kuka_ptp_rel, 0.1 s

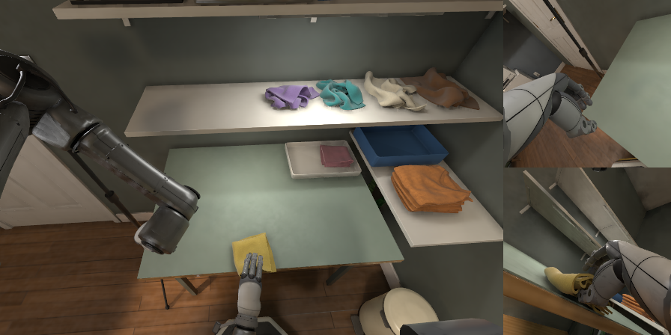R joints -8 5 -71 80 74 87 -72, 359 -17 843, 86 -21 -47, 46 -12 88, 44, tips 14 21 134, 25 81 136, 7 81 135, -11 82 132. L joints 87 39 -125 125 -125 79 -4, 389 236 982, -5 -7 -100, -50 -86 9, 33, tips 15 -26 134, 25 -75 136, 7 -75 135, -11 -75 131. Torso joints 927. Base. Camera 131 -4 1622, 65 -4 -76, -6 -100 0

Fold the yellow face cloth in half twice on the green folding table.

R: PTP_REL {A1 0.07, A2 0.12, A3 0.36, A4 0.44, A5 0.55, A6 -0.62, A7 -0.40}
R: GRIP(44.1)
L: GRIP(33.2)
